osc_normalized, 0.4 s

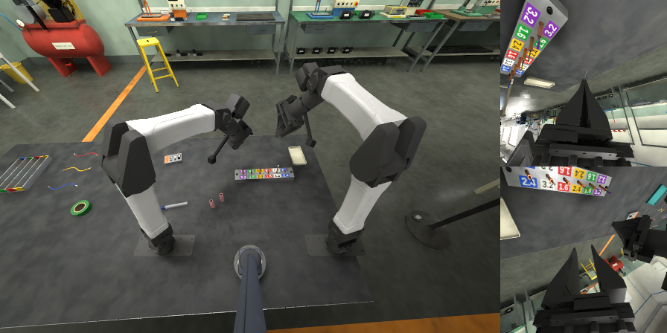R 402 -117 209, 22 55 -80, -49 78 40, 26. L 412 57 132, 47 -27 -84, 73 65 21, 1. Head 0 52. Camera -85 0 638, 62 0 -79, 0 -100 0

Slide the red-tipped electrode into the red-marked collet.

[-0.023, 0.266, 0.107, 0.168, 0.042, 0.143, 0.31, -0.182, -0.119, 0.087, -0.263, -0.216, 0.037, 1.00, 0.000, 0.000]
